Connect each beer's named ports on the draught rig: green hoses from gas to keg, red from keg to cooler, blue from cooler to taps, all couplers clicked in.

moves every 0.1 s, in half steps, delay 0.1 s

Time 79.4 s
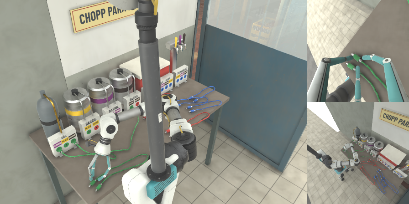C538 R422786457472586457547551572034t500476700i520511700m479512700e519721533

R497532492
R499520496
hold
Rt500505500i496500501m504500501
R499510496t500501500
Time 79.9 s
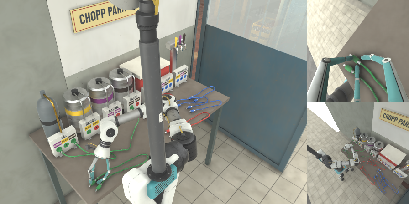C538 R422790456471586457547552572031t500476700i519508699m481508698e518723532

Ri496500501m504501501
Ri495500501m505500501
Ri495500501
Rt500501500i495500500m505500500
Ri494499500m501502500
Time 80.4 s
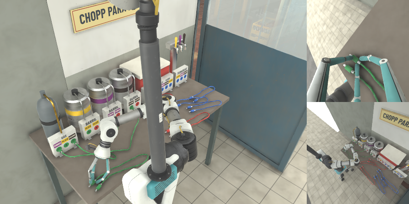C538 R421791456471585457547552572022t500476700i513505700m486505699e518723532

Rt500504499i495500499m505500499
Rt500508498i491497497m510497497
hold
hold
R500508498502500498500i492496497
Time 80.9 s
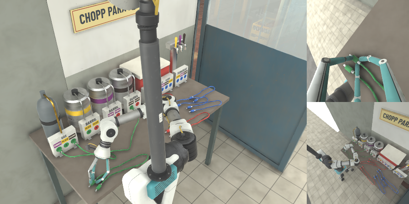C538 R421791456471585457547552571020t500477699i511505699m487505699e518723532

hold
hold
hold
hold
R500480498502502498500m508496497
R500450502502508498500
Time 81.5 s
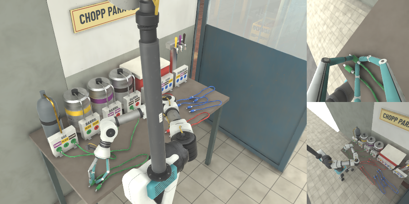C538 R421791456471585456547552571020t500476699i511505699m487505699e518723532

R500418512502524500500m507495497
R502402526502538500500t500503499i492496497m508496497
R501408542500554500500t500504499i491496496m510495496
R500424557500564502500t500505499i490495496m511495496
R499452567498568502500i489495496m512494496e558456506
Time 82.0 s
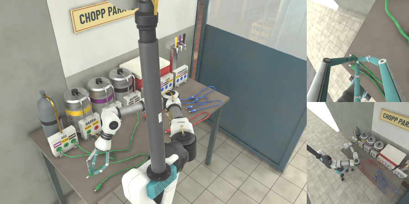C538 R421775462463586464562551559013t500482698i509503698m489503698e522715534

R498474573498570502500i489496496m512495496
R497490578498570502500
R496498580499572504500
R494500580501572504500i488497496
R493500578501572504500
